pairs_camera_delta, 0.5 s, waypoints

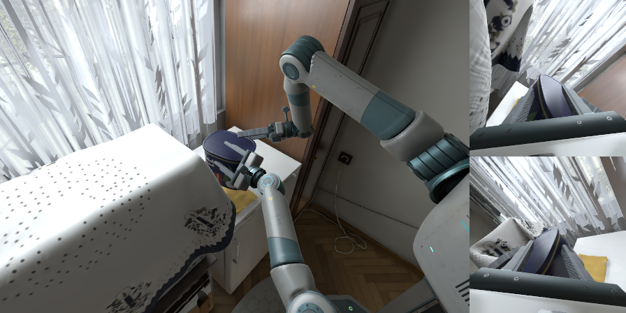R 26 -83 961, -99 14 6, 7 10 99, 73. L -43 -9 876, -59 -40 70, 46 -88 -11, 73. Camera 1731, 2 -74 -67

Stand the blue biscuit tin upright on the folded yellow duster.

R: position x=-7 y=+45 z=+32 rotation rx=-1.4 ry=-1.9 rz=-0.3 grip=-1 | L: position x=+7 y=+35 z=+42 rotation rx=+1.5 ry=+1.9 rz=+0.7 grip=-1
